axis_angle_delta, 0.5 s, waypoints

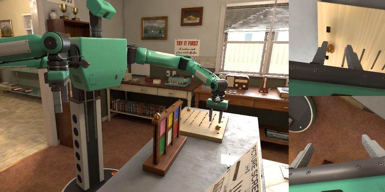R 436 -411 320, 0 0 -100, 82 -58 0, 110. L 665 380 101, -1 -1 -100, -98 -21 1, 42. Base. Camera 1106 -704 527, -66 71 -25, 73 68 1

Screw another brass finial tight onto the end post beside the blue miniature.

right position: 0.0 0.0 0.0
left position: 0.2 3.7 -1.9; rotation: 0.01 -0.02 1.00 11.7
base: 0.0 0.0 0.0
